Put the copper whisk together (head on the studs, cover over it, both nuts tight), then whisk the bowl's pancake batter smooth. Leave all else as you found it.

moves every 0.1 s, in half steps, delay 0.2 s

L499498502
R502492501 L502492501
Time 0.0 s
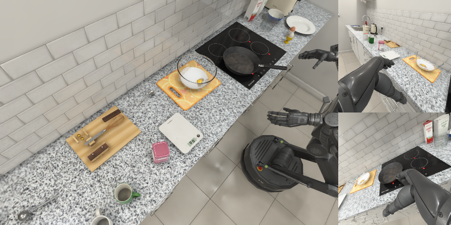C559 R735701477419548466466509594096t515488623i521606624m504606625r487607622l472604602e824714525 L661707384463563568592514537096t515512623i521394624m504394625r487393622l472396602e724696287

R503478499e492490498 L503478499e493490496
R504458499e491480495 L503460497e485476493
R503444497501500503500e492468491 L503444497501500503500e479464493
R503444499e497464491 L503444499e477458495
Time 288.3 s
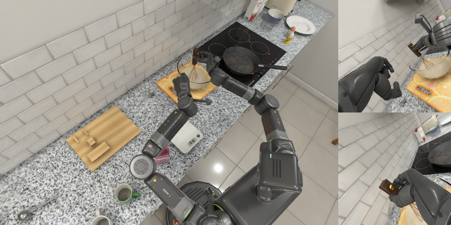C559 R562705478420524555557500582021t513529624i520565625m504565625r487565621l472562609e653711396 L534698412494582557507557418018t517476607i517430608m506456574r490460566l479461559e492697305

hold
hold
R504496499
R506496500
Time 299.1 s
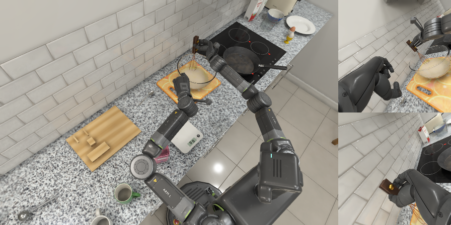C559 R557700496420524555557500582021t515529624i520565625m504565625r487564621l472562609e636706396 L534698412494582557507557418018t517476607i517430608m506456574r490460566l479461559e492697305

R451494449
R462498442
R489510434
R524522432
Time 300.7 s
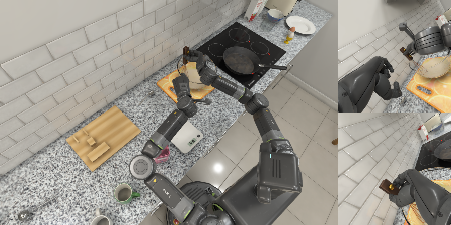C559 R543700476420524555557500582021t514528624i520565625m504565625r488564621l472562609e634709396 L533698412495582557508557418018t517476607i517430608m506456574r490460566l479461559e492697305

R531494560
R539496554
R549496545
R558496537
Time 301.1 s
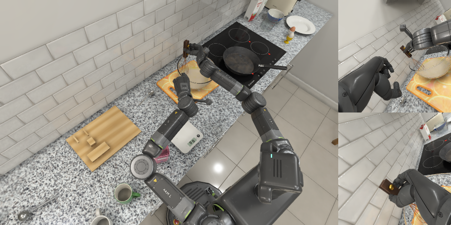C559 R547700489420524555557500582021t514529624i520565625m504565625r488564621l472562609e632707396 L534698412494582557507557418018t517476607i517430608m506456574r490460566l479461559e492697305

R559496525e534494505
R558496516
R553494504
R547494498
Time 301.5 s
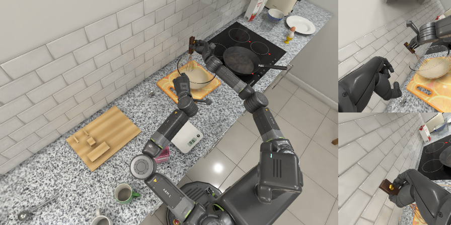C559 R557701496420524555557500582021t514529624i520565625m504565625r488564621l472562609e638707397 L534698412494582557507557418018t517476607i517430608m506456574r490460566l479461559e492697305

R538496493
R526498491
R515498492t504536484
hold
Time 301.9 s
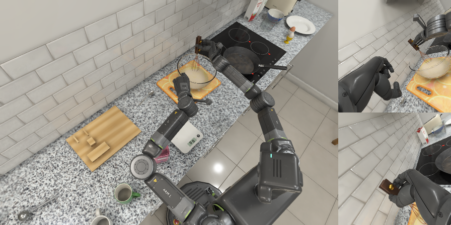C559 R566700497420524555557500582021t514529624i520565625m504565625r488564621l472562609e646707397 L534698412494582557507557418018t517476607i517430608m506456574r490460566l479461559e492697305

hold
hold
hold
hold
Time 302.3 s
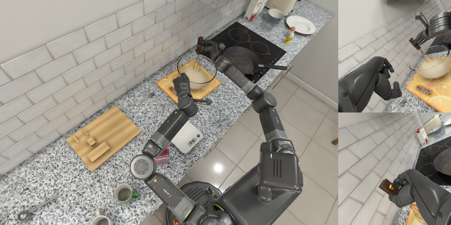C559 R567700496420524555557500582021t515528624i520565625m504565625r488564621l472562609e647708397 L534698412494582557507557418018t517476607i517430608m506456574r490460566l479461559e492697305

R497494495
hold
hold
hold
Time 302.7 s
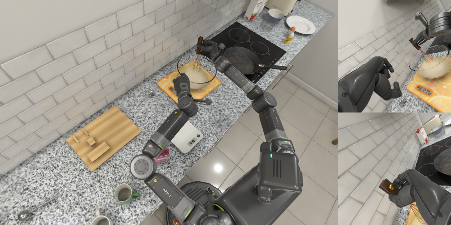C559 R567700496420524555557500582021t514528624i520565625m504565625r488564621l472562609e646708397 L534698412494582557507557418018t517476607i517430608m506456574r490460566l479461559e492697305

hold
hold
hold
hold
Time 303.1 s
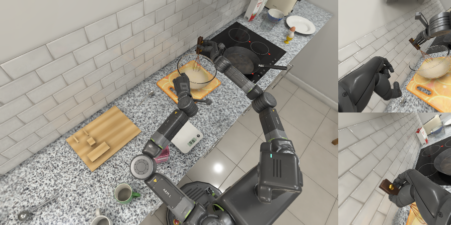C559 R567700496420524555557500582021t514528624i520565625m504565625r488564621l472562609e646708397 L534698412494582557507557418018t517476607i517430608m506456574r490460566l479461559e492697305

hold
hold
hold
hold
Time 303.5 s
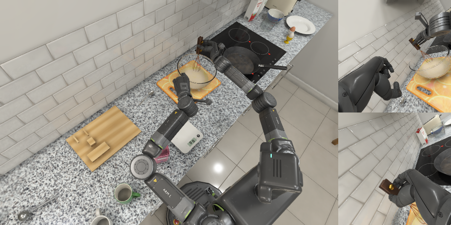C559 R567700496420524555557500582021t514528624i520565625m504565625r488564621l472562609e646708397 L534698412494582557507557418018t517476607i517430608m506456574r490460566l479461559e492697305

hold
hold
hold
hold
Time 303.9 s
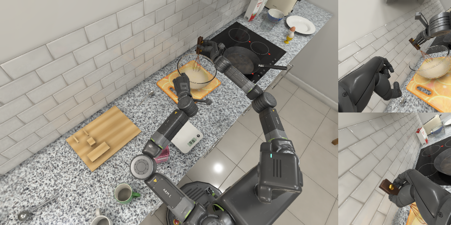C559 R567700496420524555557500582021t514528624i520565625m504565625r488564621l472562609e646708397 L534698412494582557507557418018t517476607i517430608m506456574r490460566l479461559e492697305

hold
hold
hold
R499496496
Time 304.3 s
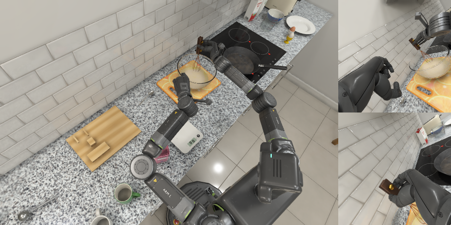C559 R567700496420524555557500582021t514528624i520565625m504565625r488564621l472562609e646708397 L534698412494582557507557418018t517476607i517430608m506456574r490460566l479461559e492697305

R499500496
R499504496
R499506496
R499504496
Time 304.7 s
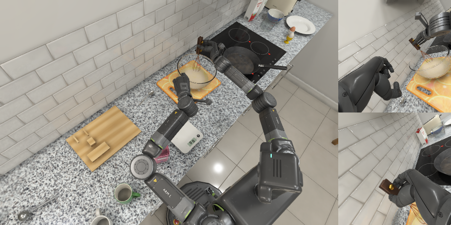C559 R567701496420524555557500582021t515528624i520565625m504565625r488564621l472562609e646708397 L534698412494582557507557418018t517476607i517430608m506456574r490460566l479461559e492697305

R499506496
R501506496
R501506496
R501506496
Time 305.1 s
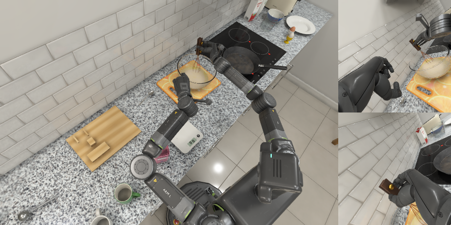C559 R567703496420524555557500582021t515528624i520565625m504565625r488564621l472562609e647709396 L534698412494582557507557418018t517476607i517430608m506456574r490460566l479461559e492697305

hold
hold
R499496497
hold
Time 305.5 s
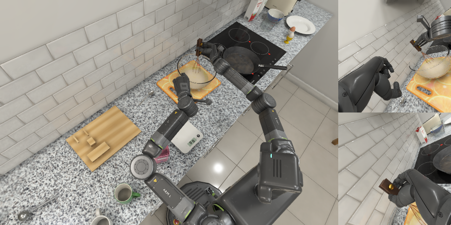C559 R567704496420524555557500582021t515528624i520565625m504564625r488563621l472562609e647710396 L534698412494582557507557418018t517476607i517430608m506456574r490460566l479461559e492697305

R499496496
hold
hold
hold
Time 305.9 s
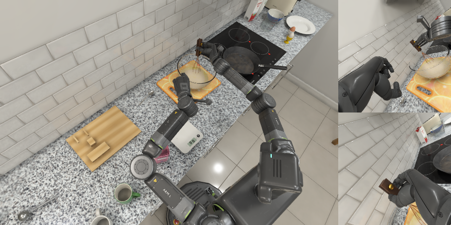C559 R567704496420524555557500582021t515528624i520565625m504564625r488563621l472562609e647710396 L534698412494582557507557418018t517476607i517430608m506456574r490460566l479461559e492697305

hold
hold
hold
hold
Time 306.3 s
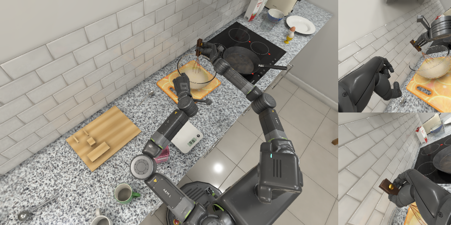C559 R567704496420524555557500582021t515528624i520565625m504564625r488563621l472562609e647710396 L534698412494582557507557418018t517476607i517430608m506456574r490460566l479461559e492697305

hold
hold
Rt502537483m500490496r500498500
hold
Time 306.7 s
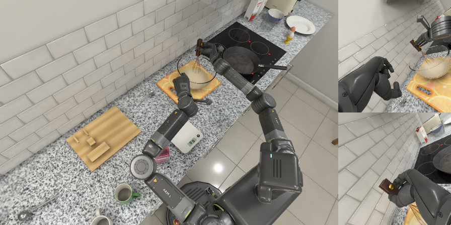C559 R567704496420524555557500582021t515528624i520565625m504564625r488563621l472562609e647710396 L534698412494582557507557418018t517476607i517430608m506456574r490460566l479461559e492697305

hold
hold
Rt501536483i501478492r500496499
hold
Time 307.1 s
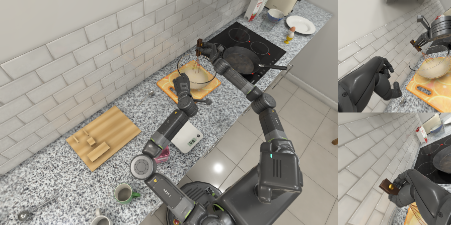C559 R567704496420524555557500582021t515529624i520565625m503564625r488563621l472562609e647710396 L534698412494582557507557418018t517476607i517430608m506456574r490460566l479461559e492697305

hold
Ri498480492
hold
hold
